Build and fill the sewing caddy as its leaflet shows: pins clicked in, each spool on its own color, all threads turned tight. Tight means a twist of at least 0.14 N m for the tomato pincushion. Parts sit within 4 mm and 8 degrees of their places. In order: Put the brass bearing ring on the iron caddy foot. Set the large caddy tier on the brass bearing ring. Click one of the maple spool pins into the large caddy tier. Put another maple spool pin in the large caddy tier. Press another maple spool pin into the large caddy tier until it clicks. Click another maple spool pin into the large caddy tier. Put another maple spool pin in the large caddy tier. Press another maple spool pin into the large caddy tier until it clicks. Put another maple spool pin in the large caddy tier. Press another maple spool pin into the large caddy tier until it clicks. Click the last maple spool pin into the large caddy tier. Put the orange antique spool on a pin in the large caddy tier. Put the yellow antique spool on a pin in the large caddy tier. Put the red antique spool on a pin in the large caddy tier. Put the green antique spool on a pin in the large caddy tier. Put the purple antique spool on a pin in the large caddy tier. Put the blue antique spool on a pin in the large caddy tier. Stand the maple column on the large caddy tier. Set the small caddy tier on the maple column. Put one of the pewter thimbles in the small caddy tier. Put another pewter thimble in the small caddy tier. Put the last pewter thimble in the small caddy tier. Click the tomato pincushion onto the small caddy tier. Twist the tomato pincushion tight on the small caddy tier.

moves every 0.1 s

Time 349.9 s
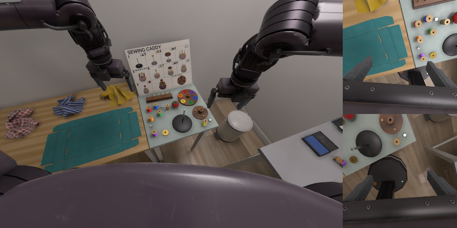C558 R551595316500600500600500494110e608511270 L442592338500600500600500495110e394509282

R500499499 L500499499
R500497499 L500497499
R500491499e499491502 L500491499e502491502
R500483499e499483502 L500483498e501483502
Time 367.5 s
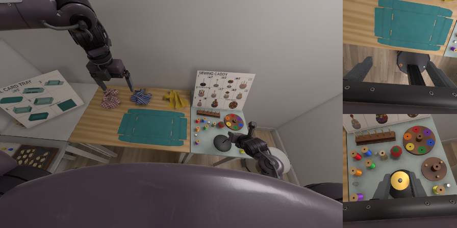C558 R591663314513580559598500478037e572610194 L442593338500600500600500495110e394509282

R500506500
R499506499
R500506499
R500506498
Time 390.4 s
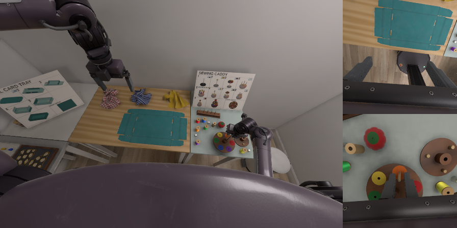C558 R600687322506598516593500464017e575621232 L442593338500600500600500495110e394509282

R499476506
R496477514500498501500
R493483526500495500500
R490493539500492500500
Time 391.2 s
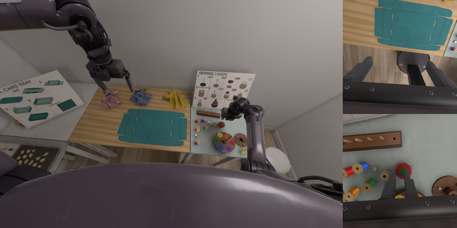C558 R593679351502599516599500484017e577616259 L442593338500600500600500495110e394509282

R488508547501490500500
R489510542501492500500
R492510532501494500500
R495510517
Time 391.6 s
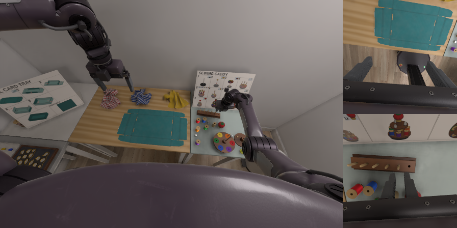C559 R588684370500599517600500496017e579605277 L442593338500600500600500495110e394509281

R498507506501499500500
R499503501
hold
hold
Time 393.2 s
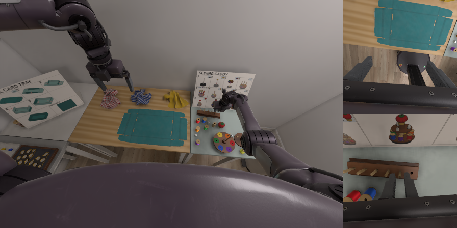C558 R588690372500598517600500497017e578603280 L442593338500600500600500495110e394509281

R499510498
R499505498
hold
R500499498
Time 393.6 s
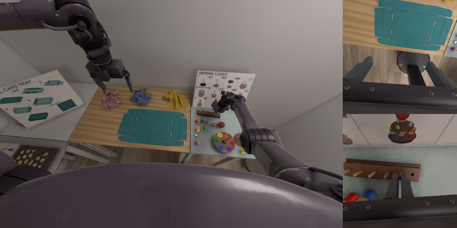C558 R588693372501598517600500497005e577602282 L442593338500600500600500495110e394509281

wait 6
R500498498
hold
hold
hold
R500495497
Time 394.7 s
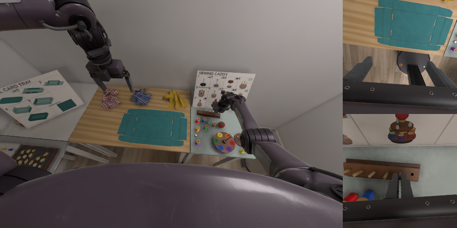C558 R588693372501598517600500497005e577602282 L442593338500600500600500495110e394509281

R500491497
R500487498
R500484497
R499482488500500501500
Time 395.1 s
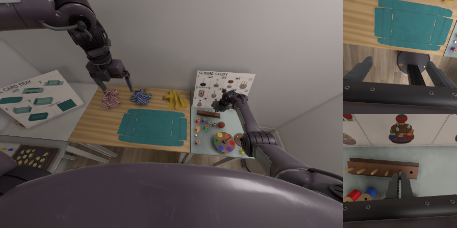C558 R588688371501598517600499497005e578604279 L442593338500600500600500495110e394509281

R498482477
R499484464
R500487455e502521462
R499490451e499519461
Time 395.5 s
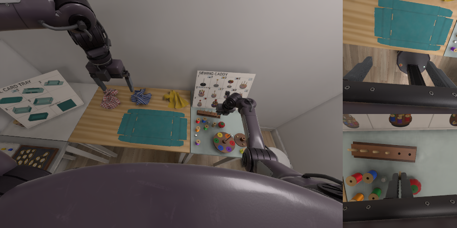C558 R587681357500598518600500497005e579613263 L442593338500600500600500495110e394509281

R499491451
R499493451
R499494452
R498497456
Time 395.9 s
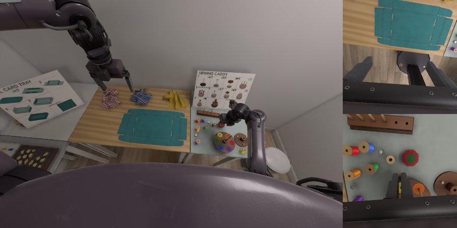C558 R587677337500598518600500497005e574620246 L442592338500600500600500495110e394509282

R498501462
R499505474
R500506487500499500500
R500504495
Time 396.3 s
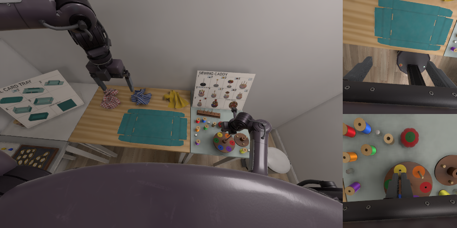C558 R587679325500598518600500498005e572622237 L442592338500600500600500495110e394509282

hold
hold
hold
hold
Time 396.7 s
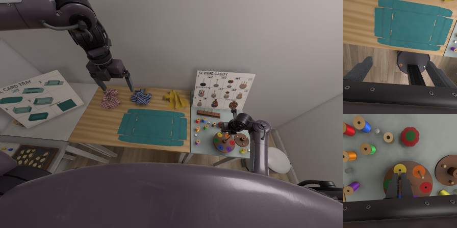C558 R587679325500598518600500498005e572622236 L442593338500600500600500495110e394509282

hold
R500500500
hold
hold
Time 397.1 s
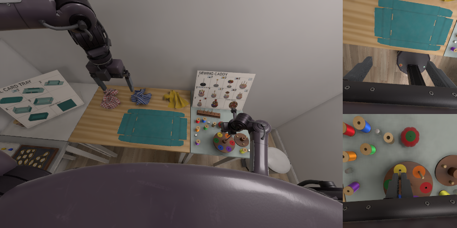C558 R587679325500598518600500498005e572622236 L442593338500600500600500495110e394509282

hold
R500506498
R500512498
R500511498
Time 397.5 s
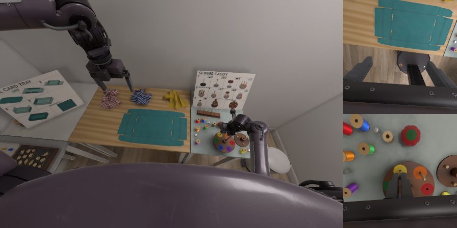C558 R587683325500598517600500498005e575621235 L442593338500600500600500495110e394509282

R500507499
R500506499
R500506498
R499508497
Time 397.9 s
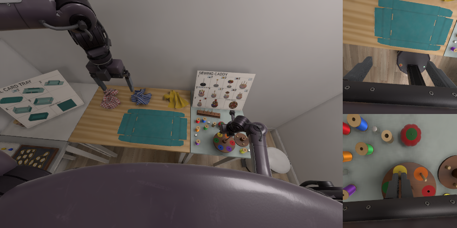C558 R587685325500598518600500498005e577621234 L442593338500600500600500495110e395509282

R499510497
R500509497
R500508497
hold
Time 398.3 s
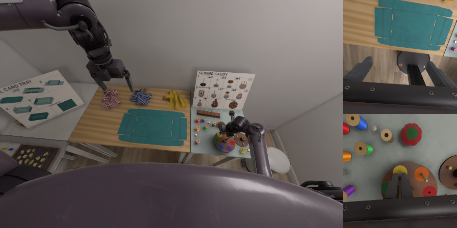C558 R587686325501598519600500498005e578620233 L442593339500600500600500495110e395509283

hold
R500505497499500500510
R500505497499500500509
hold
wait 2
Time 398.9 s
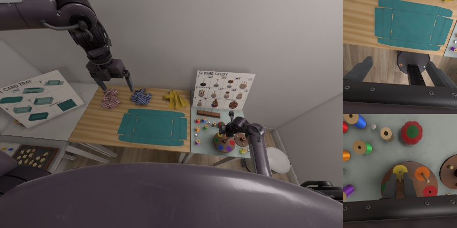C558 R587688325501598518600500498014e578620233 L442593338500600500600500495110e395509282

hold
R499496499499501500500
R500484500493501500500
R502473501488500500500e454507548
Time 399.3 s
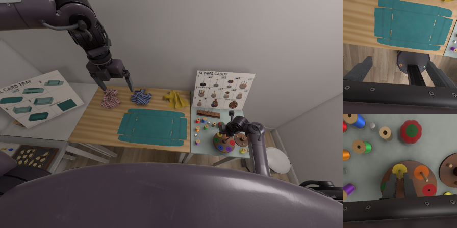C558 R587685325501599513600500497014e574621237 L442592338500600500600500495110e394509282

R505481501491499500500e461504538
R506496499
R507502497499500500500
R503505498
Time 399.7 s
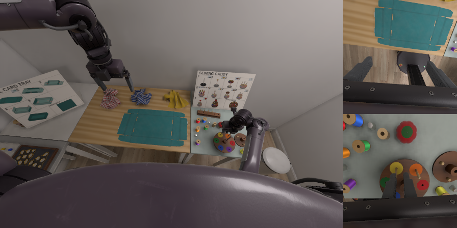C559 R590681324500600505600500498014e566622245 L442593338500600500600500495110e395509281

R501508499
R501509499
R500511498
R499514497
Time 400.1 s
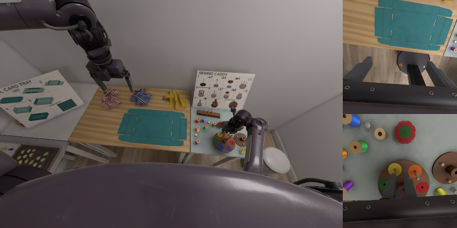C558 R590684326500600506600500498014e570622245 L442593338500600500600500495110e395509283

hold
hold
hold
R499500497
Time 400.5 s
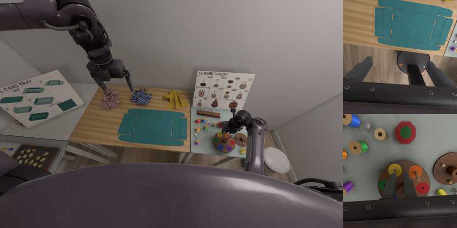C558 R591684326500600506600500498014e571622245 L442593339500600500600500495110e395509283

R498491499499500500503e482503505
R497485511501502499500
R495485521503504499500
R493491533506507499500
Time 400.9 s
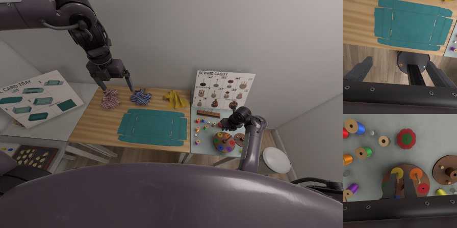C558 R588679330501600507600500495014e565622248 L442592338500600500600500495110e394509282

R491498543508510500500
R491502548509511499500
R491503550511512498500
R491504549511513498500
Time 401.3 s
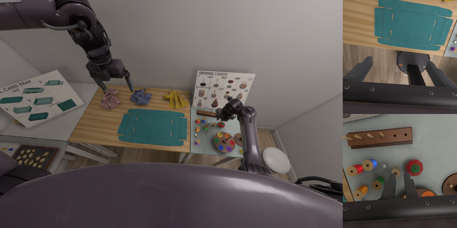C558 R584680351505598520598500478017e575618254 L442592338500600500600500495110e394509282

R491505547510513498500
R491507543509510498500
R493509536507508498500
R495509524505505498500
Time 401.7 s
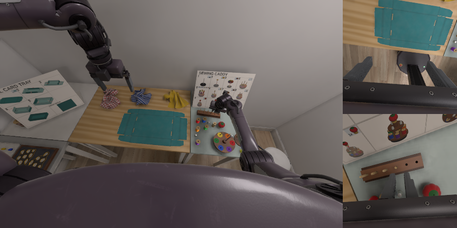C558 R581684370512595530593500463017e577613266 L442593338500600500600500495110e394509281

R497508512
R499504503
hold
hold
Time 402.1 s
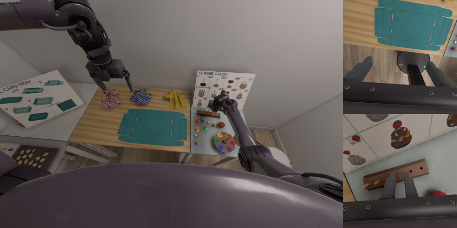C558 R581686373513594532592500462017e576612268 L442592338500600500600500495110e394509281

R500503499
R500508499
R500512499
R500513499500500500483
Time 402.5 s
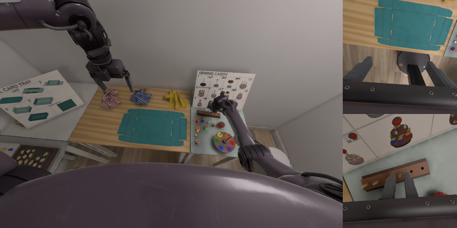C558 R581690373513594532592500462017e575611269 L442593338500600500600500495110e394509281

R500510499
R500505499
hold
hold
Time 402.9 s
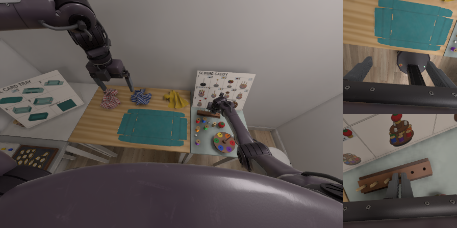C558 R581693373513594531592500462005e575611271 L442593338500600500600500495110e394509281

hold
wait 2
R500496498
R500492498
R500488499
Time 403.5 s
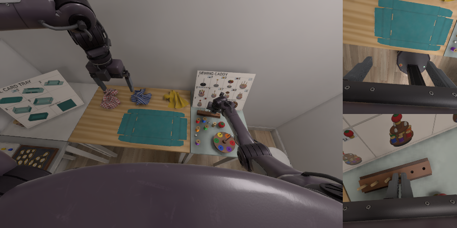C558 R581691373513594532592500462005e575611270 L442593338500600500600500495110e394509281

R501485497
R506482488
R513481478500499500500
R519484466500497500500
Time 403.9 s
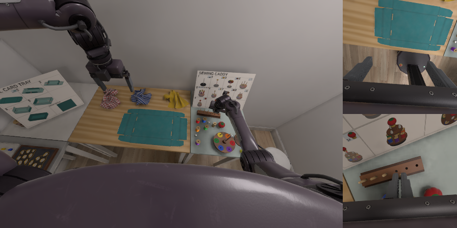C559 R583684368513594532593500462005e578614263 L442593338500600500600500495110e394509281

R524487459500496500500
R525490456500495501500e512507463
R526492455500495500500e510505464
R526493455500495500500e505504465
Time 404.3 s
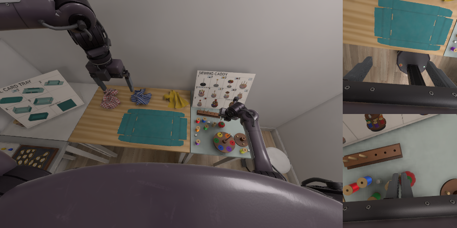C558 R594679350511594533595500469005e582618245 L442592338500600500600500495110e394509282

R525493456500494500500e503502467
R523492455500494500500e502500469
R520492453499495500500
R514493452499495500500
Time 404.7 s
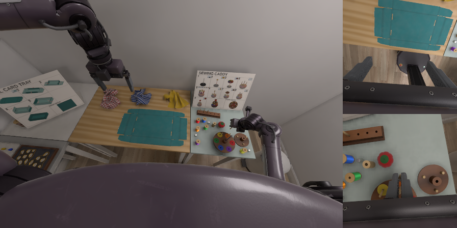C558 R604675330508594534597500477005e583618229 L442592338500600500600500495110e394509282

R507494452500495500500
R499501458500496501500
R495508467
R495512481500499500500
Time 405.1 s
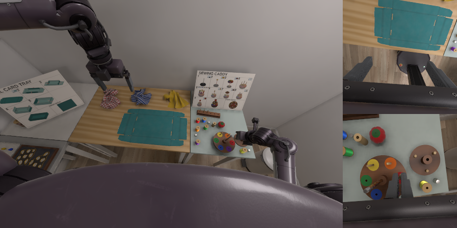C558 R605676312506594534599500483005e581616214 L442592338500600500600500495110e394509282

R498512493500499500500
R500508498
hold
hold
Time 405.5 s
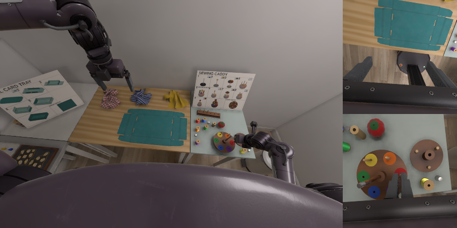C558 R605679310505594534599500484005e581615211 L442593338500600500600500495110e394509282

hold
R499505499
R499511499
R499510499
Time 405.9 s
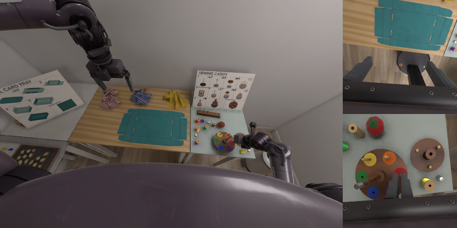C558 R604682310505594534599500484005e581615211 L442592338500600500600500495110e394509282

R499507499
R500506499
R500507499
R499508498
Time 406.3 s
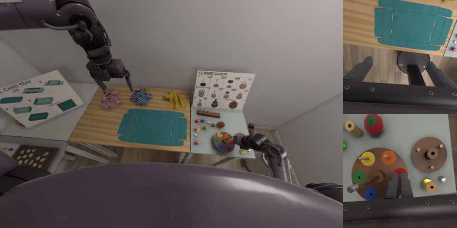C558 R604685310505594534599500484005e581615210 L442592338500600500600500495110e394509282

R499509498
R500508498
R500506498499500500500
hold
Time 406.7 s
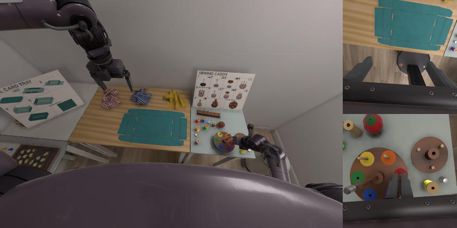C558 R605686311506594535599500484005e582615210 L442593339500600500600500495110e395509283

hold
R500505497499500500512
hold
hold
hold
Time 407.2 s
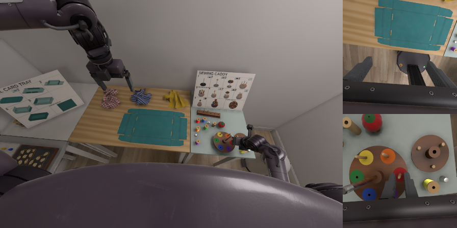C558 R604688310506594534599500484017e582615210 L442593339500600500600500495110e395509282

R500501500
hold
R499496499
R499487499
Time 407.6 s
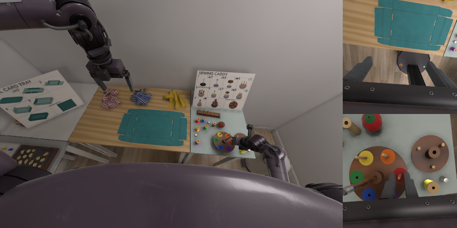C558 R604687310506594534599500484017e581615210 L442592338500600500600500495110e394509282

R500479502
R501478511
R501483522500501501500
R499491535500502501500
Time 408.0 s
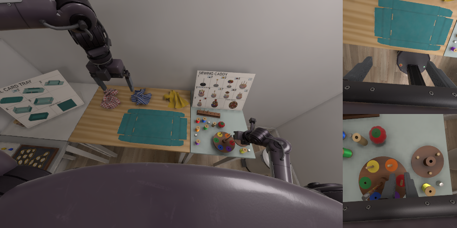C558 R605679317506594534598500482017e581617216 L442592339500600500600500495110e394509283

R495499545500503500500
R487502547500504499500
R480502546500504500500
R474501543500504500500
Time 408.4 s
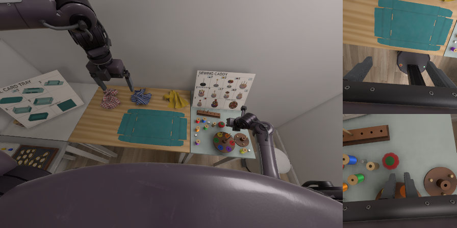C558 R598680338508594533597500477017e582619233 L442592338500600500600500495110e394509282

R471501542500504500500
R470502541501504500500
R470502541501504500500
R470502541500504500500
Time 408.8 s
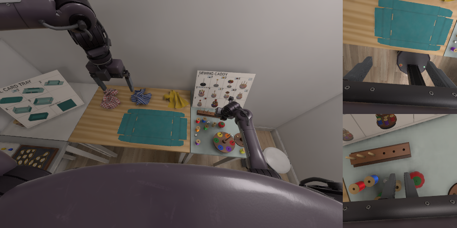C558 R585681357510594532596500471017e579618249 L442592338500600500600500495110e394509282

R470502541500504500500
R472505537501503500500
R477507531501502500500
R485508520
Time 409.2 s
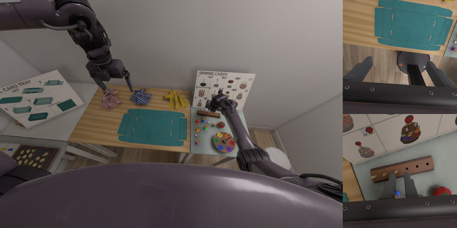C559 R574684373511594532594500467017e575614266 L442593338500600500600500495110e394509281

R493508510
R497505502
hold
hold
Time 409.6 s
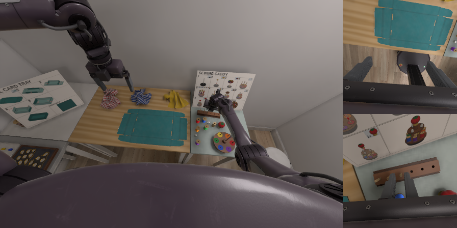C558 R573686374511594532594500467017e573612269 L442592338500600500600500495110e394509281

hold
R501503500500501500500
R502507500
R501511499
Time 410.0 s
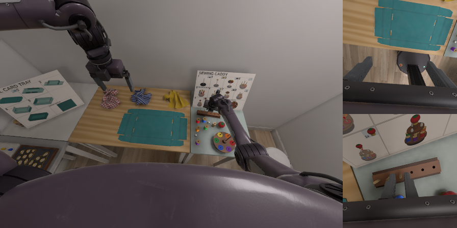C558 R573688375511594532594500466017e573612270 L442592338500600500600500495110e394509281

R500514498500500500483
R500511498
R500505499
hold
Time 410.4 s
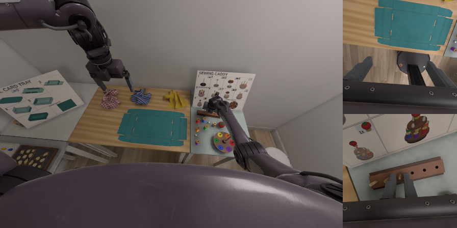C558 R573693375511594532594500466007e572611272 L442592338500600500600500495110e394509281

hold
hold
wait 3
R500496498
R500492498
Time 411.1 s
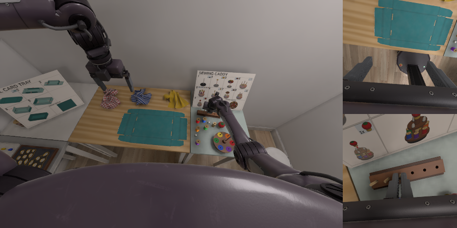C558 R573692375511594532594500466005e572611271 L442592338500600500600500495110e394509281

R501487499
R501484497
R501483487
R502483476500501500500
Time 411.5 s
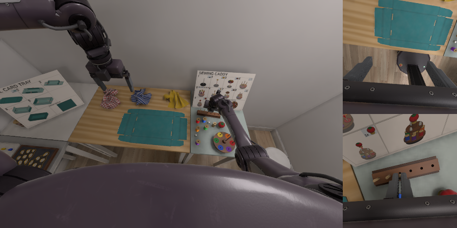C559 R573686372511594532594500466005e573613267 L442593338500600500600500495110e394509281

R504485463500502500500
R504488454500503500500
R504491450500504500500e508510456
R505493450500504500500
